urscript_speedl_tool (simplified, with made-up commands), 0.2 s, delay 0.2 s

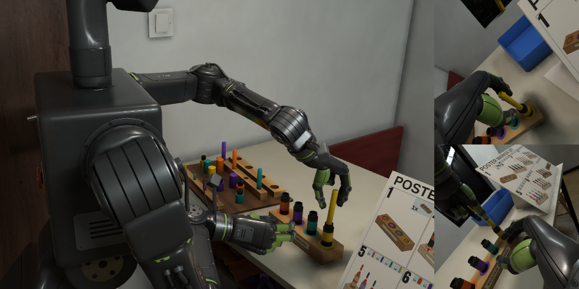R 159 556 938, 67 28 69, 72 -1 -70, 32, tips 15 23 124, 23 70 126, 6 71 125, -10 40 66, -21 39 60. L 268 497 944, 6 100 -1, -92 5 -38, 24, tips 15 -28 124, 24 -67 125, 6 -67 124, -10 -42 59, -22 -41 54. Base. Camera 1405, 1 36 93, 100 -2 0

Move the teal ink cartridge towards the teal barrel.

right: speedl(in_tool([0.000, 0.000, 0.000, 0.00, 0.00, 0.00]), a=5)
right: rq_move(169)
right: set_thumb([0.000, 0.000, 0.000])
right: set_index([0.000, 0.000, 0.000])
right: set_middle([0.000, 0.000, 0.000])
right: set_ring([0.000, 0.000, 0.000])
right: set_little([0.000, 0.000, 0.000])
left: speedl(in_tool([-0.013, -0.008, -0.119, 0.00, 0.00, 0.00]), a=5)
left: rq_move(189)
left: set_thumb([0.000, 0.000, 0.000])
left: set_index([0.000, 0.000, 0.000])
left: set_middle([0.000, 0.000, 0.000])
left: set_ring([0.000, -0.002, 0.005])
left: set_little([-0.001, 0.000, 0.005])
set_base([0.000, 0.000, 0.00])
